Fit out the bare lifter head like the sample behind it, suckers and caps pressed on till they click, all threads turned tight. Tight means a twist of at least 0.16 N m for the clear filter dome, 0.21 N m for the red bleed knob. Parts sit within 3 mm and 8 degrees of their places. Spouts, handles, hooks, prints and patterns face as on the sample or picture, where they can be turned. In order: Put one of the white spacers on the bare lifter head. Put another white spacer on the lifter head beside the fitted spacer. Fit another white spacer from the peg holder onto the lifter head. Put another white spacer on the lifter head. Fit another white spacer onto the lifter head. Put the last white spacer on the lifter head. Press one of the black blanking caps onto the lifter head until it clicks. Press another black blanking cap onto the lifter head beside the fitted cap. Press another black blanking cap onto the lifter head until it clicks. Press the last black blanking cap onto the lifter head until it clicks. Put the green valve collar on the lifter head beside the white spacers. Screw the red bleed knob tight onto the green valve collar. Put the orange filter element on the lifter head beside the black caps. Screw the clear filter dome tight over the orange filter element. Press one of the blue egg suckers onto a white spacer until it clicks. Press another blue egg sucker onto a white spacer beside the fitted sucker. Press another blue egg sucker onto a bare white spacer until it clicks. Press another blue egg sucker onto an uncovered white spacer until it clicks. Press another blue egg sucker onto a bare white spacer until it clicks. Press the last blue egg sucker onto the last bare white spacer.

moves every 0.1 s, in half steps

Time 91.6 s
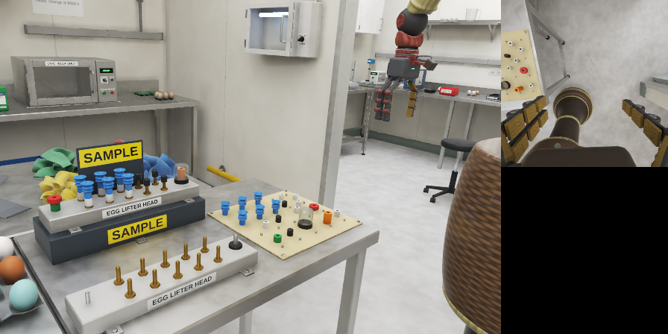C518 R615548544500600501580499560132e635403474

R500496498
B501505500
B502518500
B503534500
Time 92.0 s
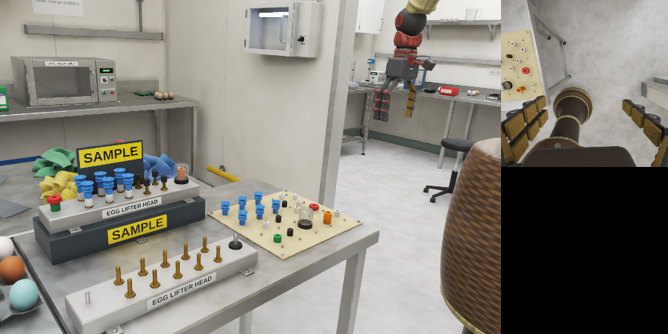C518 R612548542499600500580500560132e633403472

R490496490 B505544500
B505546500
B504538500
B502523500
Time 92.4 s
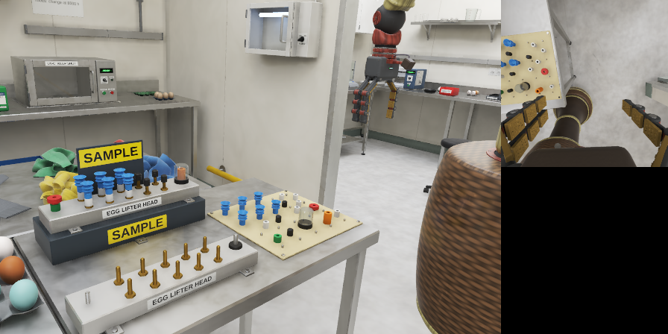C518 R595547532501600501580499560132e617403463

hold
hold
hold
hold
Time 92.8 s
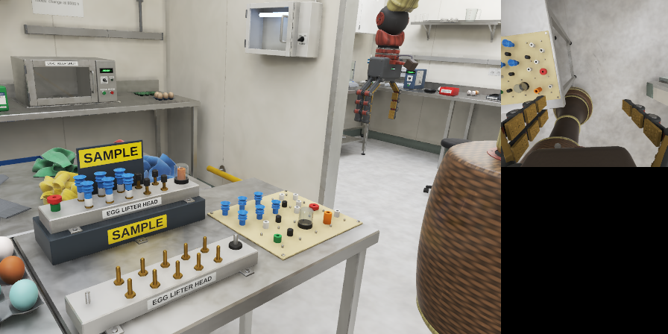C518 R597548533500600500580500560132e616403462

hold
hold
hold
hold
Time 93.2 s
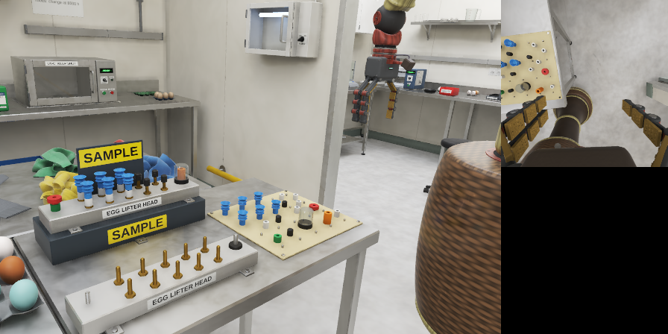C518 R595547532500600501580499560132e616403462

hold
R496488494
R484482487
R459492472
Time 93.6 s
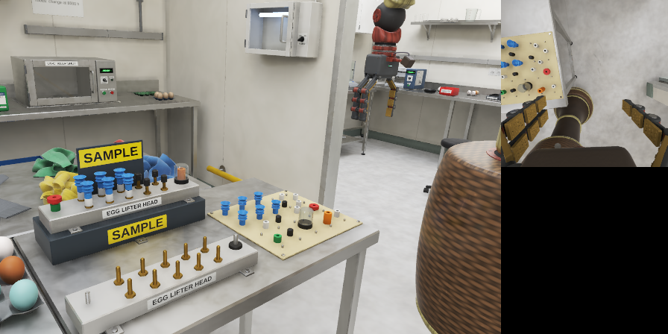C518 R593546531500600501580499560132e615402460

R438514458500498500484
R424532447
R418542447500498500460
R418546445500498500460
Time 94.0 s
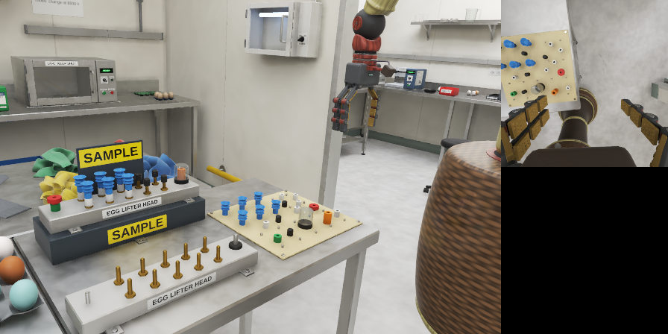C518 R577553520501600501579499561126e607404459

R420548445500498502460
R422548445498496502460
R422548445498496502460
R420546447500498502460
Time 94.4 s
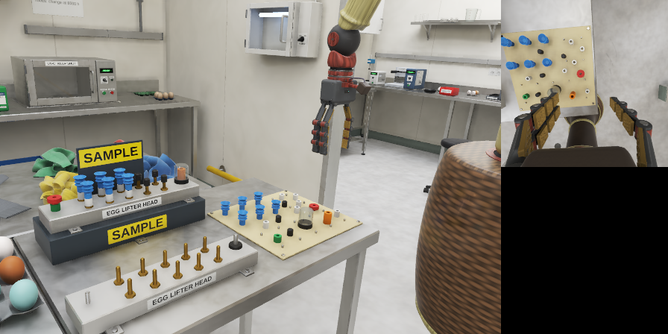C518 R559564509501600500578499562091e596409460

R422546447500498502460
R420546447500496504460
R422548447500496504460
R422548449500498502460
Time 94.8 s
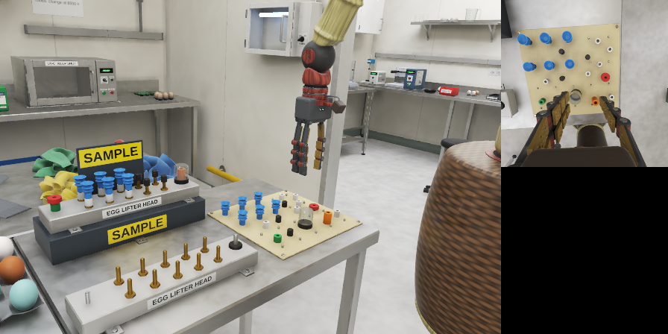C518 R542574498501600501577499564054e583416459

R422548449498498502500
R424546451
R430542453500498502500
R441534460500498502500
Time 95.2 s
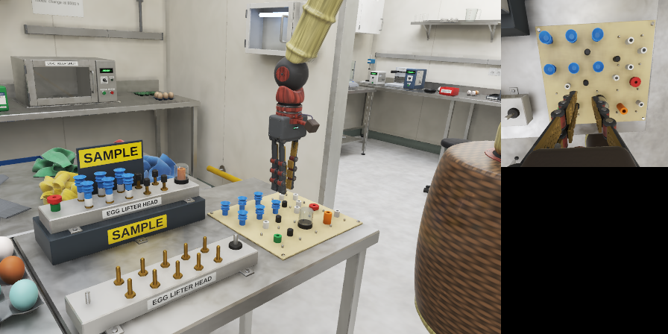C518 R525584488501600500576499565028e570424456

R455526468
R471516479
R484508487
R494502496
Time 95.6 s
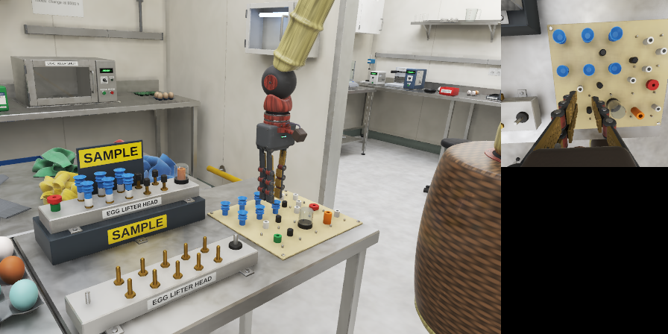C518 R519588484500600500576500565028e564429454

hold
hold
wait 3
R504494498
R504492498
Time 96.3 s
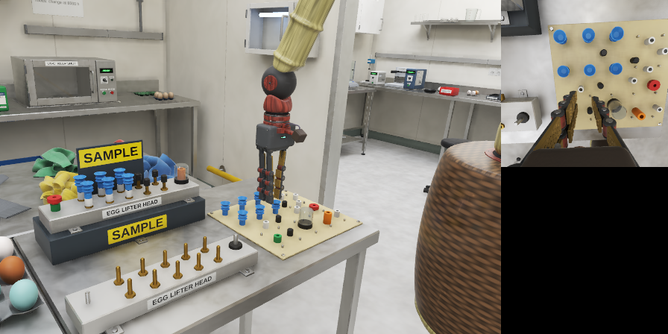C518 R519588484500600500576500565028e564429454

hold
hold
hold
R500510500
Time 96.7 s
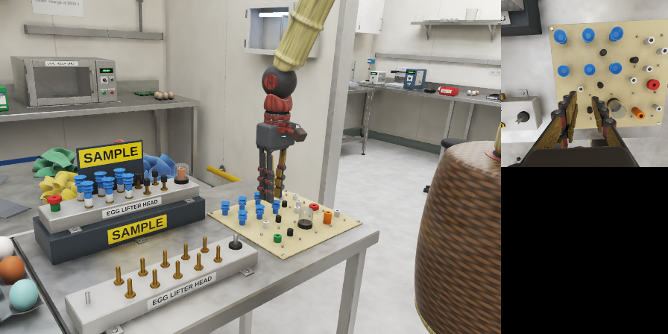C518 R519588484500600500576500565028e564428454

R496524500
R496532500
R494528500
R496528498
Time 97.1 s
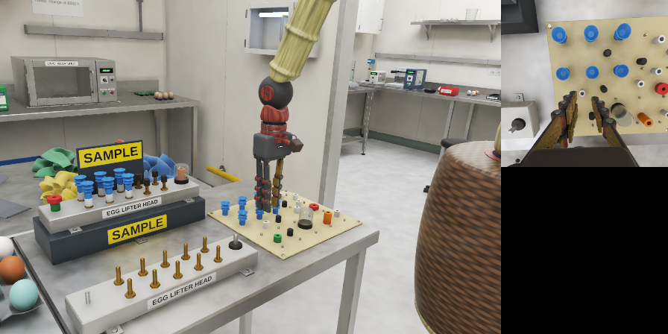C518 R517595484500600500576500565028e561434456

R496528498
R500532498
R502534500
R502534500
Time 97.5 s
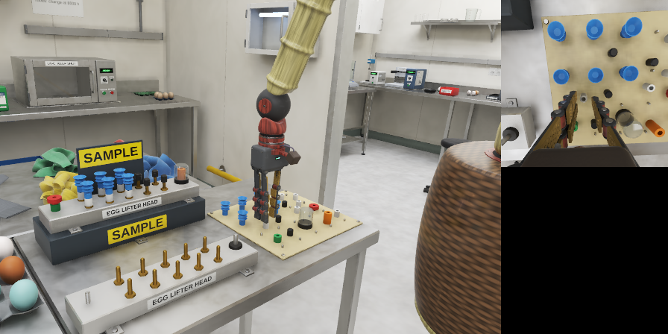C518 R517602484500600500576500565028e557440457

R504532500
R504522500
R502510500
hold
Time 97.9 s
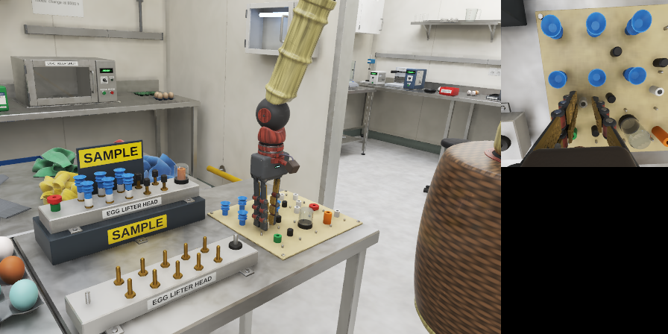C518 R516607484500600500576500565028e556444459

hold
R504496498500500500472
hold
hold
hold
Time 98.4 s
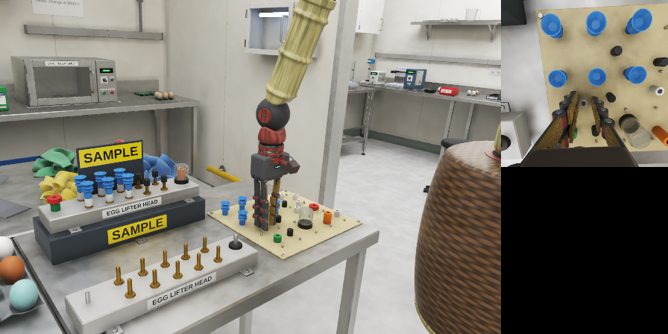C518 R517607484500600500576500565022e556444458

hold
hold
hold
hold
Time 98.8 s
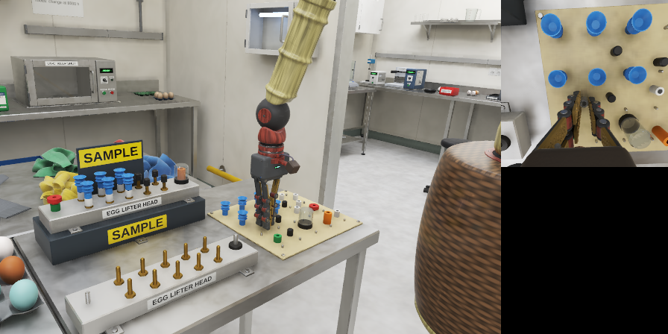C518 R517607484500600500576500565013e556444458

hold
hold
hold
hold
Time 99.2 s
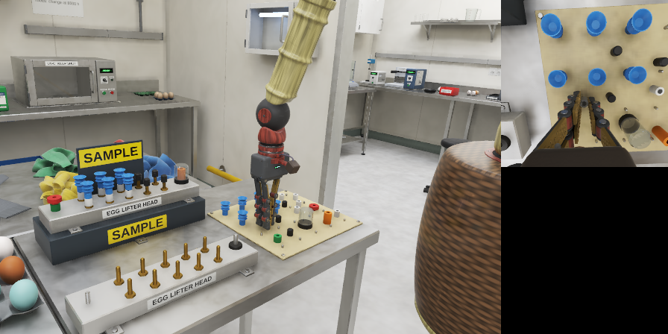C518 R517607484500600500576500565013e556444458

R502484500
R500468496
R485448481
R467438463
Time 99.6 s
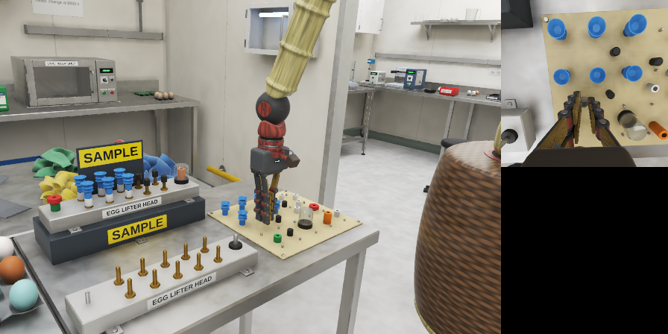C518 R515602482500600500576500565013e557440456

R448444442
R435458429
R427470423500500500500
R427478423
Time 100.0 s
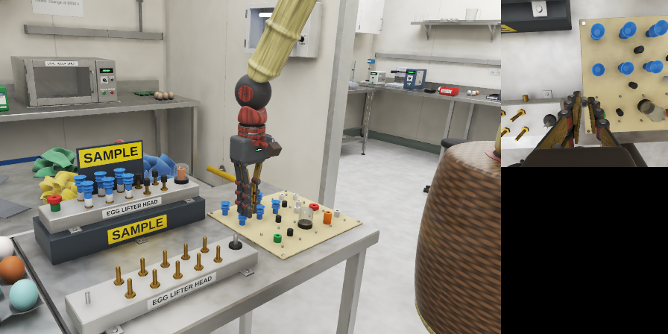C518 R502592468501600501576499565013e553435445

R427482423
R427480423
R429480421
R429478421
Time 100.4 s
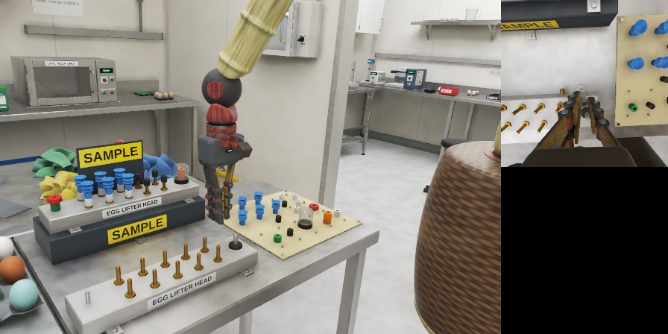C518 R486589452501600501576499565013e546436434

R429480421
R427480421
R427480421
R427480421
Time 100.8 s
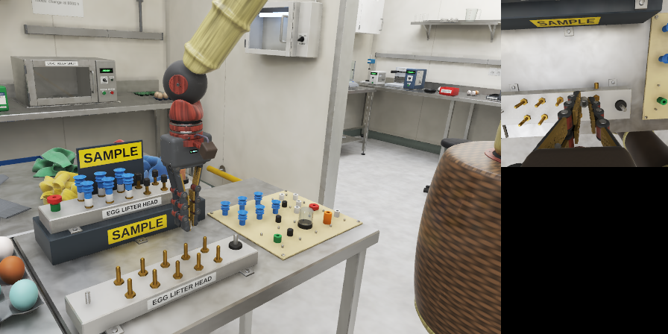C518 R470585435501600501576499565013e541439423

R429480421
R429480421
R431482423
R435486429
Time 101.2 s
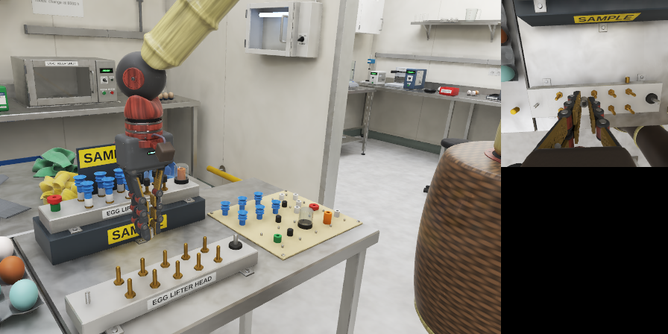C518 R454582418501600501576499565013e535445414

R446496442
R460506454
R477512473
R492512488
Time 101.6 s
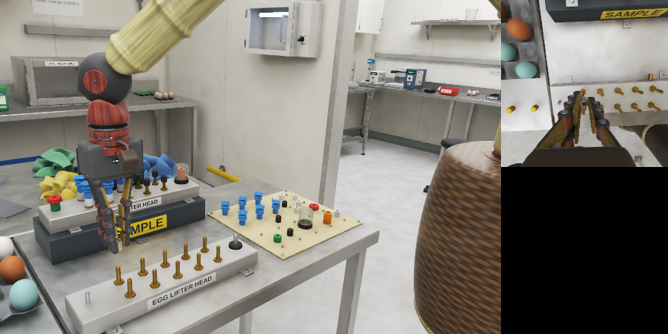C518 R444584408501600500576499565013e530452408

hold
hold
R502496500
hold
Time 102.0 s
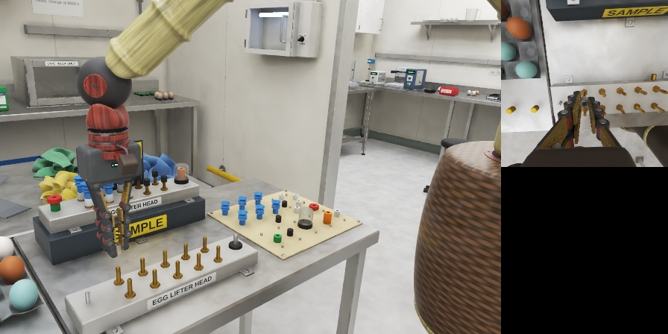C518 R444585408500600500576500565013e530453408

hold
R504506498
R508518498
R508524496
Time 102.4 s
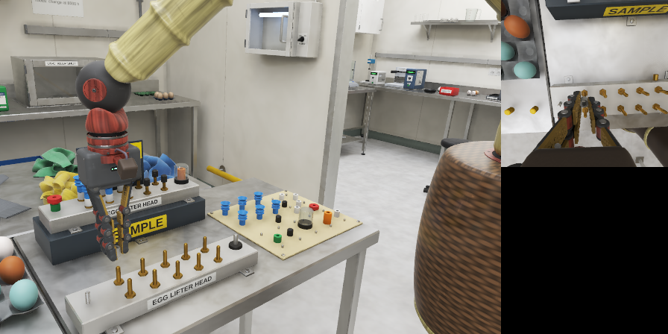C518 R444587408500600500576500565013e529455408

R506524496
R506520498
R506518500
R504516500
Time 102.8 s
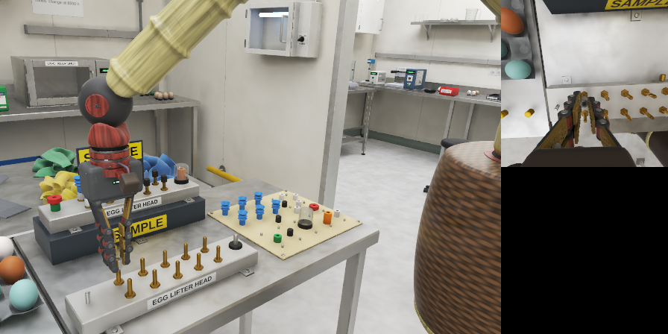C518 R444592407500600500576500565013e528458408

R504522500
R504524500
R504522500
R504514500
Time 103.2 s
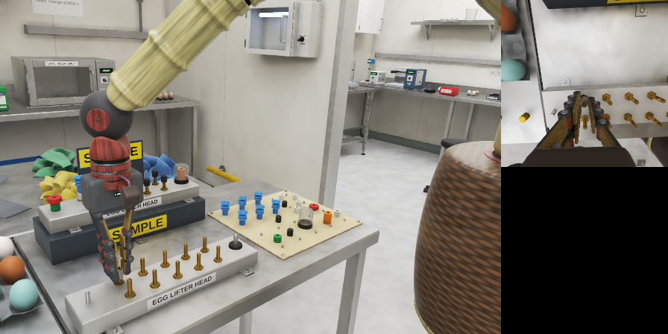C518 R445598407500600500576500565013e527462408

R504506498
hold
hold
R504498500500500500514
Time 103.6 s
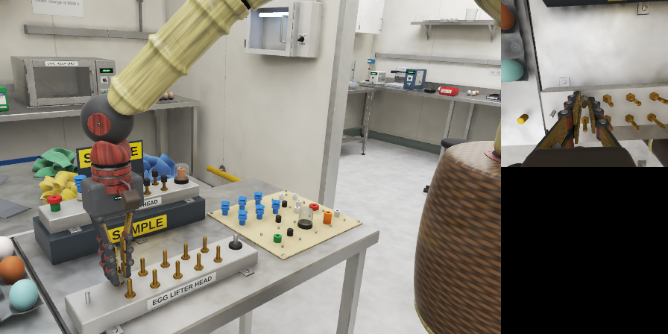C518 R445599407500600500576500565013e527463408

hold
hold
hold
hold
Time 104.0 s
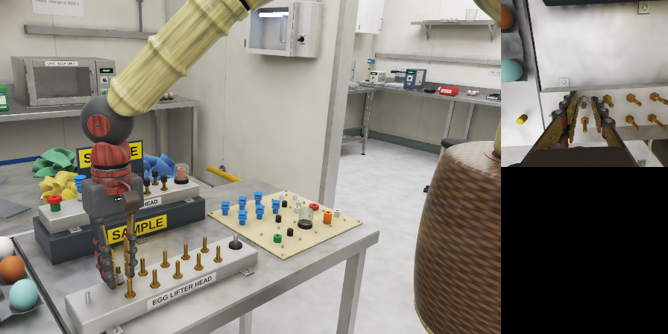C518 R445599407500600500576500565027e527463408

hold
R504488500
R502476498
R506460504
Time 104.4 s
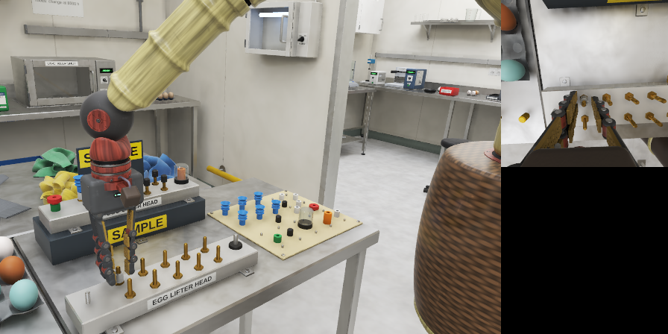C518 R445596407500600500576500565027e527462408

R517448515
R535452535
R558466558
R573484575
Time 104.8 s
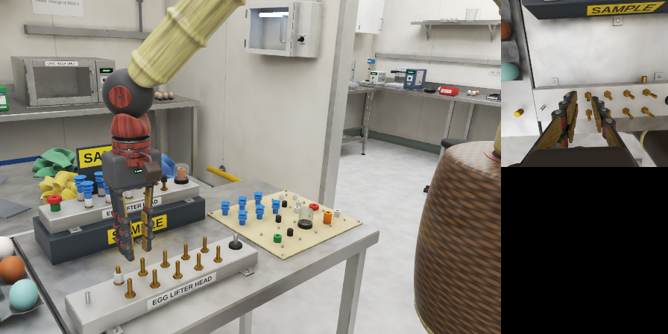C518 R453589416500600500576500565027e532451412

R579494581
R579498581
R579500581
R579500579
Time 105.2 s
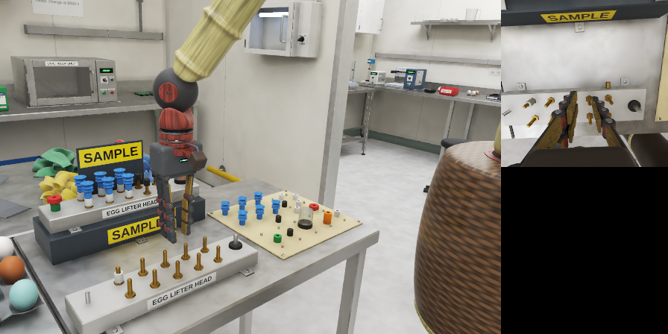C518 R467589432499600500576501565027e539442422

R579500581
R579500581
R579500581
R579500581
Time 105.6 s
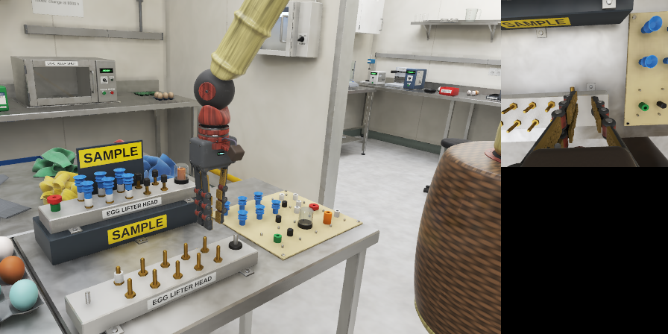C518 R486590451500600500576501565027e546437432

R579500581
R579500581
R579500579
R579500581
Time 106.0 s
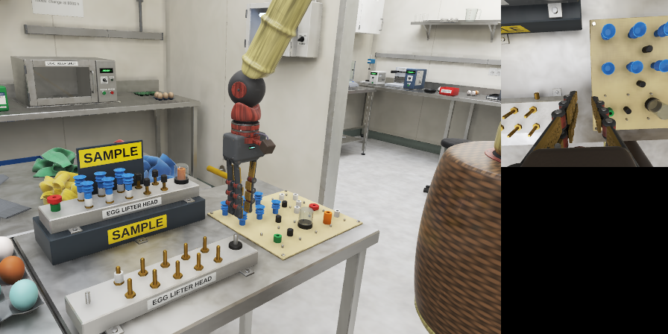C518 R502591469500600500576501565027e553434443

R579500581
R577500581
R577500579
R579500581
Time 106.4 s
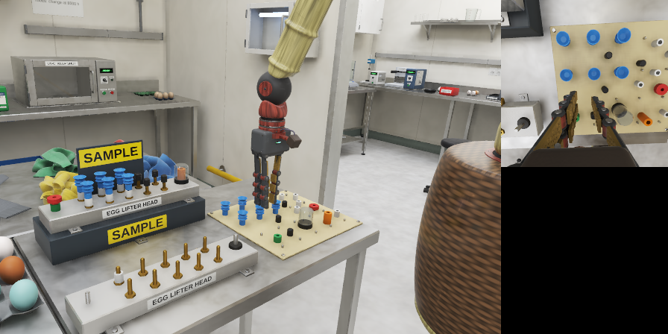C518 R518592486500600500576500565027e561432455

R579500581
R577502579
R573504577
R566508567
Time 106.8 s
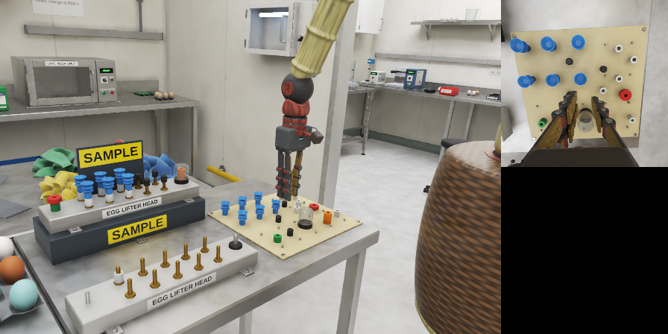C518 R532593501500600500576500565027e570433466

R552514552
R537520533
R519520517
R508512506
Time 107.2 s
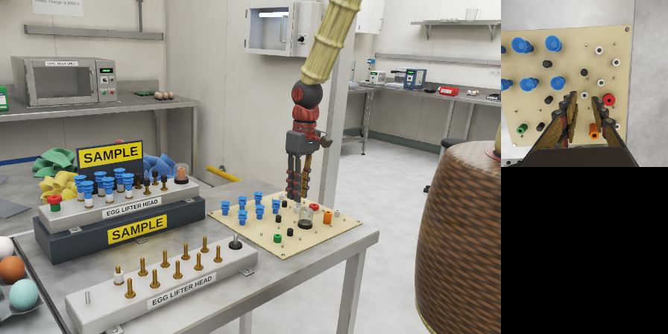C518 R540597509500600500576500565027e574436472

R502502502
hold
hold
hold
R502514500
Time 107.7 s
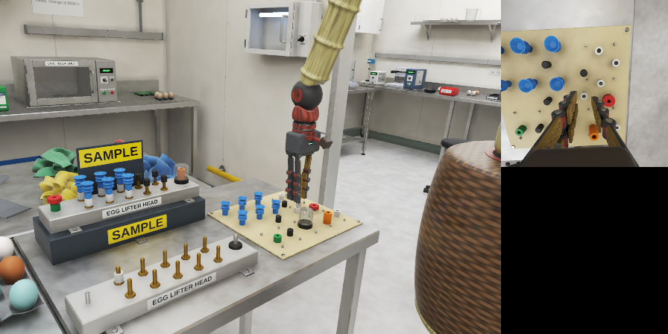C518 R540598510500600500576499565027e574437472

R502530502
R504540500
R502534500500500502500
R504522498
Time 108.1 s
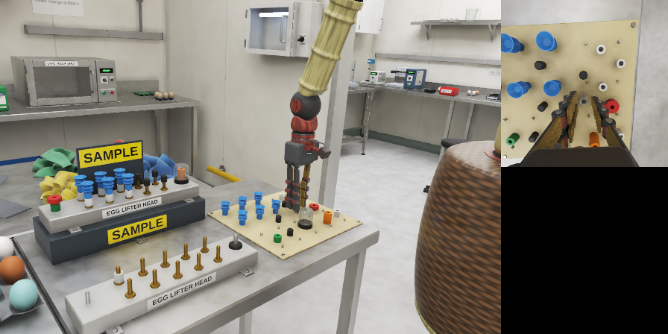C518 R540605510500600500576500565027e572443475

R504508498
R504500498
R502498498
R502498500500500500473
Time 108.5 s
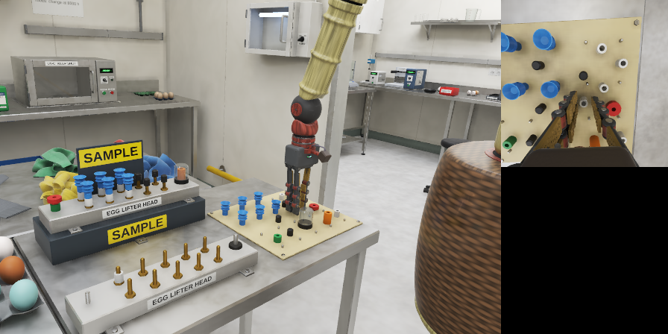C518 R540607510500600500576500565027e571444475

hold
hold
hold
hold
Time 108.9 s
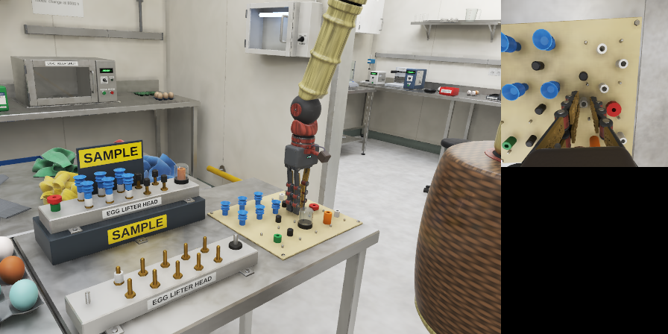C518 R540607510500600500576500565017e571444476

hold
hold
hold
hold
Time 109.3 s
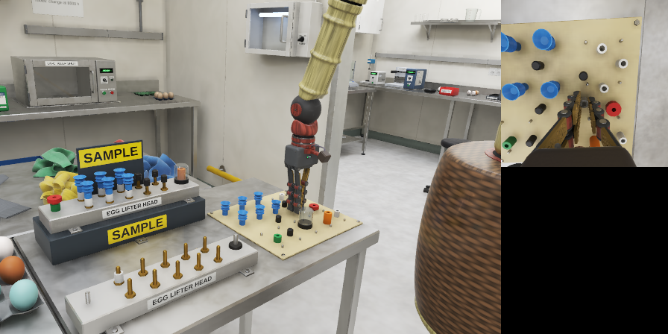C518 R540607510500600500576500565013e571444476

hold
hold
hold
R502482498
